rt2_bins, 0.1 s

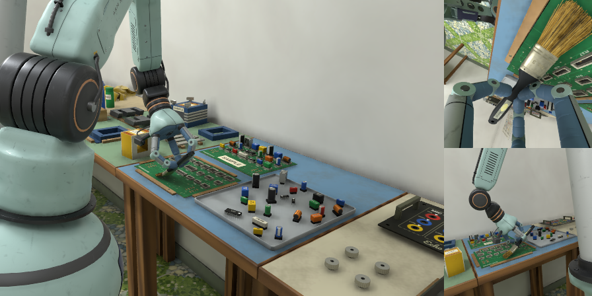R 266 193 58, 10 -64 -76, 99 16 0, 7, tips 0 -18 131, 7 4 130, -6 5 130. Base. Camera -108 -641 411, 48 82 -31, 87 -49 3

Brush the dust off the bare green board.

0 129 119 128 128 128 128 255 128 128 128 128 128 128 128 128 128 128 128 128
